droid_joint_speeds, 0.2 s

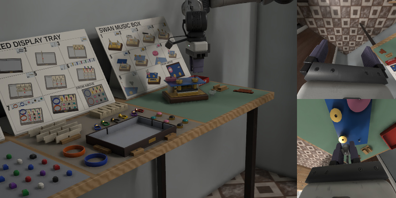R joints 39 82 -46 91 84 -84 75, 431 -594 117, 0 1 -100, -93 -37 -1, 20. L joints 88 10 -82 91 88 -97 81, 497 -48 232, 0 0 -100, 0 -100 0, 94. Torso joints 366. Base. Camera 1998 -544 479, -95 -14 -29, -14 99 -3

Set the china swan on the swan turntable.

[0.05, -0.02, 0.07, -0.69, 0.03, -0.06, -0.73, 1.00, 0.00, 0.00, 0.00, 0.00, 0.00, 0.00, 0.00, 0.00, 0.000, 0.000, 0.000, 0.00]
